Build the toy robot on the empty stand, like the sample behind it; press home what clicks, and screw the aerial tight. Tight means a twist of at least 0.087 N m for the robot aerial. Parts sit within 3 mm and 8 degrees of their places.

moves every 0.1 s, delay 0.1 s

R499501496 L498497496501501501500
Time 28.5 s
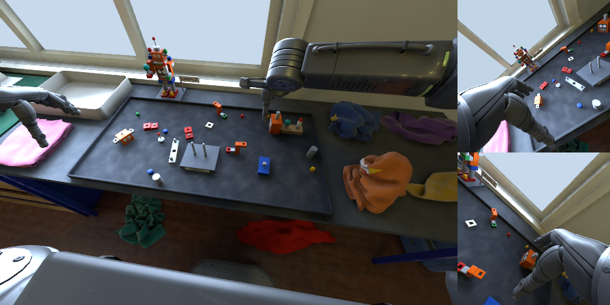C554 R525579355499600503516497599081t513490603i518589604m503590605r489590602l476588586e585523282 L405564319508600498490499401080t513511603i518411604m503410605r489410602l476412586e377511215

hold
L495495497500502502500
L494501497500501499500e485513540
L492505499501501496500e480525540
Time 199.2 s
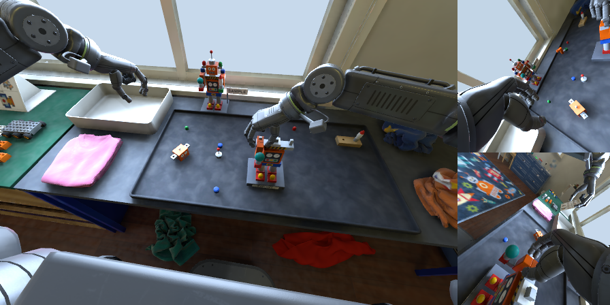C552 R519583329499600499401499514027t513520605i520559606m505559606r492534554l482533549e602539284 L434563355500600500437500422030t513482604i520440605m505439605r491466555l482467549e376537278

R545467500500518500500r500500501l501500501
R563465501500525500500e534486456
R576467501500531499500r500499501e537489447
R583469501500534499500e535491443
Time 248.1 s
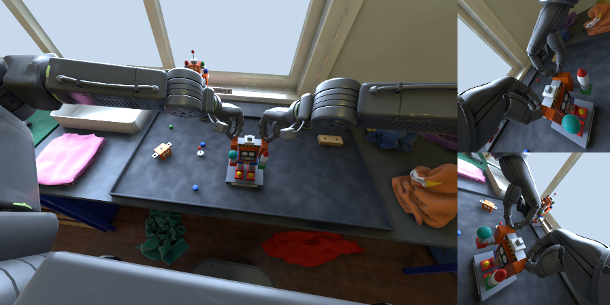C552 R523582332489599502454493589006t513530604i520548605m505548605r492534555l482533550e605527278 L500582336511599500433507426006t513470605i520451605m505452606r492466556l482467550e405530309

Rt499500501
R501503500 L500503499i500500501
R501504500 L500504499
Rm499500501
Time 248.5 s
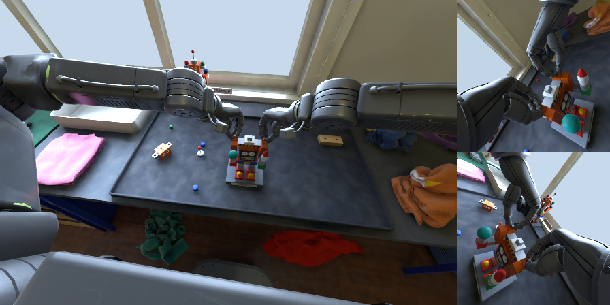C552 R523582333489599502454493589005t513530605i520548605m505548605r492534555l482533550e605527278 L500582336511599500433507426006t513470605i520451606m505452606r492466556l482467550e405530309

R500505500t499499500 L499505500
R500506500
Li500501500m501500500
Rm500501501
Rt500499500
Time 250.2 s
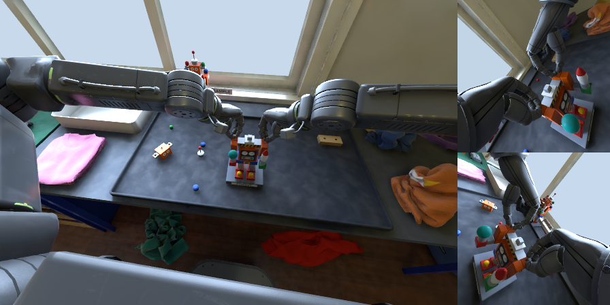C552 R523583334489599503454492589006t513531604i520549605m506549605r492534555l482533550e605527279 L500583337511599500433508426003t513467603i520452605m506451605r492466554l482467548e405531310

Rm499500500 Lt502484494r500500498
Lr500500498l500500498
R501511502t500506499i499496499m500496499r500500499l500500499 Lt503484494m499510496r500500498l500500498
R501511502t501514495i498493497m500492496r500500497l500500498 Lr500500498
R501511502499501500500t503521491i498489495m499488494 Lt503486494r500500498l500500498
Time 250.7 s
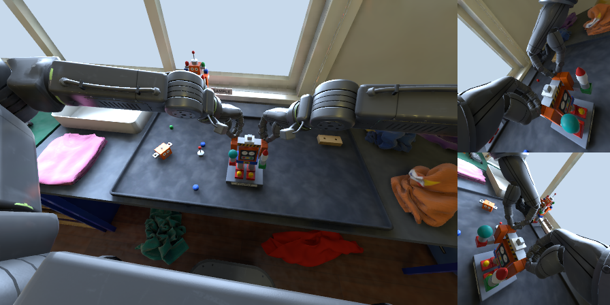C552 R523583334489599503454492589004t513532603i520548605m505549605r492534554l482533549e605528279 L500583336511599500433508426000t512464602i520450605m504457602r492466551l482467546e405531311

R500508502t502519492i498490496m499489495l501500498 L501508503t503489495i498508497m500502499r500500498
R500505501t502512495i499493497m500493497r500500499 L501504502t502493497i499506498m500501500
R500502501t501503499i499498499m501499499r500500501l500500501 L501502501t501497499i500502499m501500500r500500501l500500501
R499499500t500498500i500501500m501502500 L501499500t500500501i500499500m500499500
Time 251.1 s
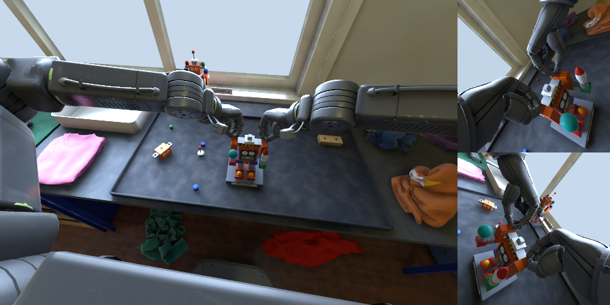C552 R523583333489599502455493589001t513534603i520548605m505547604r492534553l483533548e605527279 L500583336511599500433507426000t512465602i520450605m504458602r492466549l482467544e405531310

R499495499t500498500i499501500m500503500 L501495500t500501500i500498500m500498500
R499491498t500497500i500501500 L501491499t500502500i500498500m500497500
R499487498 L501487498i500498500m500498500
R500485498t500498500i500503500m500503500 L499486498t500501499i500498500m500498500
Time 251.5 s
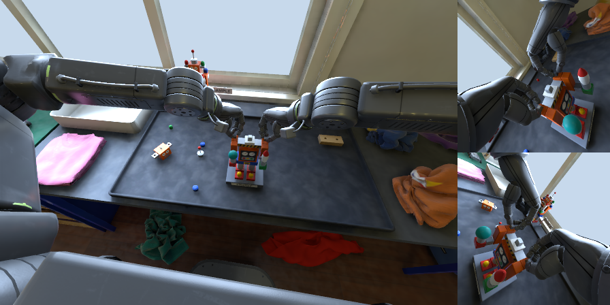C552 R523581332489599502455493589007t513530603i520549605m505550604r492534554l482533549e605526277 L500581335511599499433507426003t512467602i520448605m504455602r492466550l482467545e405530308

R504484498t500496501i500505500m500505501 L495492503500501500500t500509501i500493500m500490502r500500502l500500501
R512482499t500495501i500505500r500500501 L489502510500502501500t500513502i500492501m500486503r500500503l500500502e493500496
R529478499500501499500t500495501m500503501l500500501 L479519522500504502500t501513502i500494500m500487502r500500503l500500503e489509495
R548474499500502498500t500496501i500502501r500500501 L469536532501505503500m501492501r500500503e486516494
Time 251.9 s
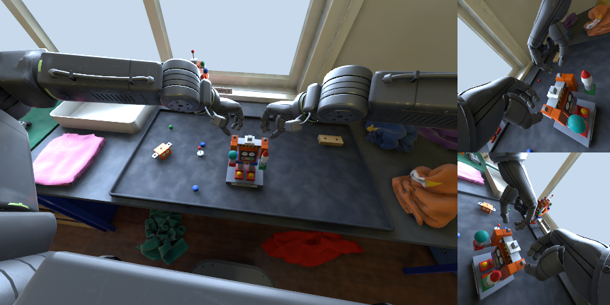C552 R526576332489599502455493589016t513526603i520554605m505555605r492534554l482533549e607525274 L498581338510599499432506427023t512478604i520440605m504443605r492466553l482467547e403530307

R565472498499503497500 L460552541501507504500
R577472498499503496500r500500501e530505449 L455562545501507505500t500502500l500500501
R584474498499503496500 L453568547501508505500l500501501
R587477498499504496500 L454570546502508505500t500501500
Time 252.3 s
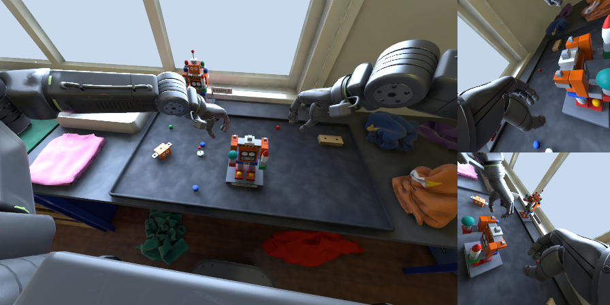C552 R548567332493600502458495590019t513523604i520555606m505555605r492534555l482533550e616526259 L485598351506600498426503433029t512482604i520440605m505439605r492466555l482467549e399537306

R589480498499504496500 L457568543502507504500
R589484498498504495500 L461563538502506504500
R585489498498504495500 L470552529502504503500
R576494497 L478540520501503503500
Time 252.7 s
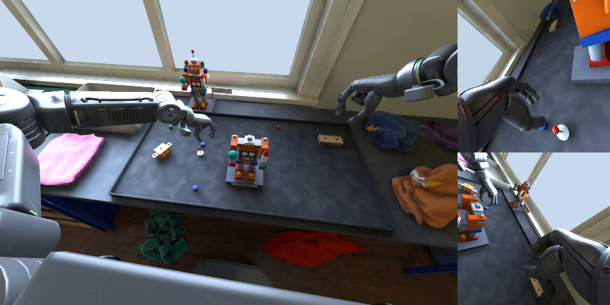C552 R575562331497600501461498592019t513523604i520555606m505555605r492534555l482533550e622532246 L473617364502600499421501439030t512482604i520440605m505439605r492466555l482468550e399547307

R560500498499503497500 L487526512e506513504
R543505498499502497500e503505488 L493515506501501501500e505506503
R526506499
R514504499 L498503501
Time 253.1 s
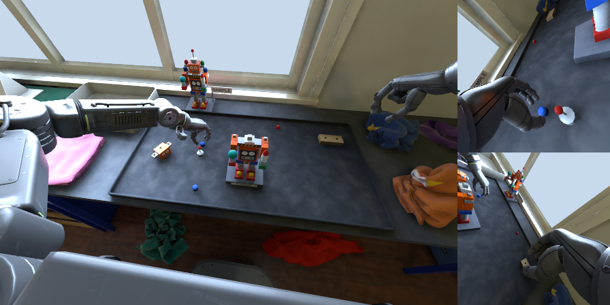C552 R590562331499600500464500593019t513523604i520555606m505555605r492534555l482533550e623534241 L470624367500600500420500440030t512482604i520440605m505439605r492466555l482468550e400550308

hold
R502501499
hold
hold
hold
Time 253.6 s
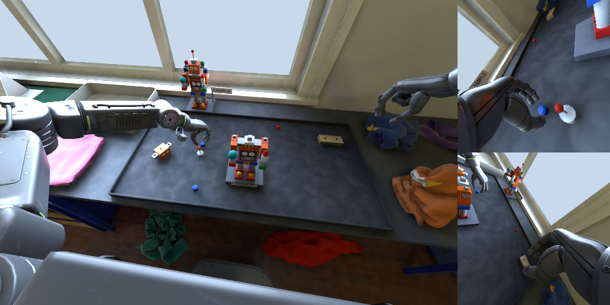C552 R592563331500600500464500593019t513523604i520555606m505555605r492534555l482533550e624534240 L470625367500600500420500440030t512482604i520440605m505439605r492466555l482468550e401550308

L500503498
L500508498
L500512498
L500513499t500498500i499502500m500502500
L500510499t500492500i499507500m500508500
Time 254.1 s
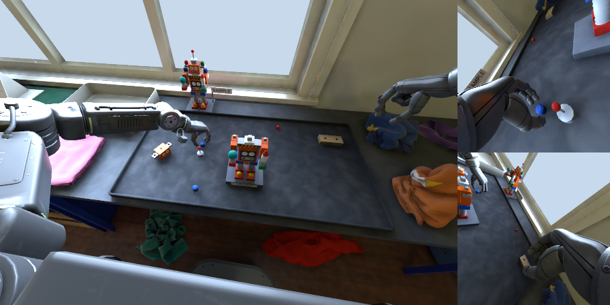C552 R592563331500600500464500593019t513523604i520555606m505555605r492534555l482533550e624534240 L470628367500600500420500440029t512482604i520440605m505440605r492466555l482468550e401552308

Lt500489500i500511500m500511500
Lt500493500i500506500m500506500
Lt501495499i500502500
Lt501491497i499503499m500502499r500500498l501499498
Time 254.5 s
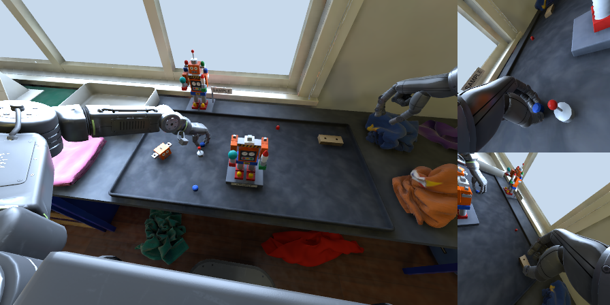C552 R592563331500600500464500593019t513523604i520555606m505555605r492534555l482533550e624534240 L470629367500600500420500440014t512474605i520447605m505448605r492466555l482468550e402552308

L499499499t502487495i499506498m499505497
L500492498t501488496r500500497
L502481496t501488496i499508497m500507497l500500498
L509464490m500506498r500500498
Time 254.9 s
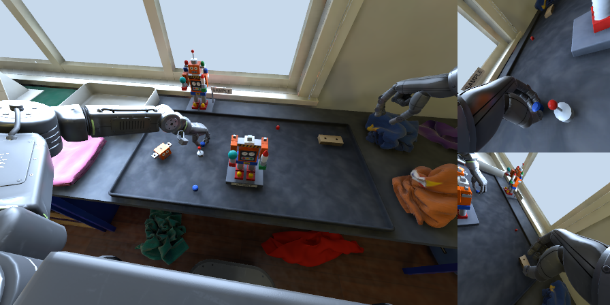C552 R592563331500600500464500593019t513523604i520555606m505555605r492534555l482533550e624534240 L470627367500600500420500440012t513472603i520447605m505448604r492466552l483467547e401552308

Re500500501 L517447482r499500498l500500498e494472496
L526435473r499500498l500500498e495465496
L533429465e498464497
L539428460r500499498l500499498e502463498
